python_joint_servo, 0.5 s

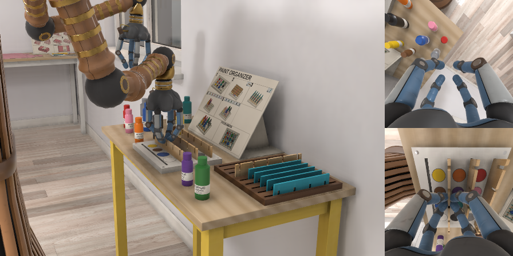R joints -14 16 -39 86 9 -100 94, 482 146 879, 0 -2 -100, 76 -65 1, 10, tips 0 -15 177, 14 2 176, 1 15 176, -14 -2 176. L joints 91 46 -77 105 48 -116 -3, 486 596 1082, -11 -2 -99, -99 6 11, 37, tips 0 28 179, 28 0 179, 0 -28 179, -28 0 179. Torso joints 583. Base. Camera 20 -1302 1351, 35 90 -27, 93 -36 0
right.servo_j([-0.240, 0.281, -0.680, 1.509, 0.164, -1.738, 1.635])
right.gripper.move(0.010)
right.move_thumb(0.000, -0.015, 0.177)
right.move_index(0.014, 0.002, 0.176)
right.move_middle(0.001, 0.015, 0.176)
right.move_ring(-0.014, -0.002, 0.176)
left.servo_j([1.591, 0.795, -1.339, 1.824, 0.843, -2.016, -0.047])
left.gripper.move(0.037)
left.move_thumb(0.000, 0.028, 0.179)
left.move_index(0.028, 0.000, 0.179)
left.move_middle(0.000, -0.028, 0.179)
left.move_ring(-0.028, 0.000, 0.179)
torso.move(0.583)
base.move(0.000, 0.000, 0.000)

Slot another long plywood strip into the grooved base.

right.servo_j([-0.236, 0.286, -0.674, 1.563, 0.167, -1.797, 1.626])
right.gripper.move(0.011)
right.move_thumb(0.000, -0.015, 0.176)
right.move_index(0.014, 0.000, 0.175)
right.move_middle(0.001, 0.015, 0.175)
right.move_ring(-0.014, -0.001, 0.175)
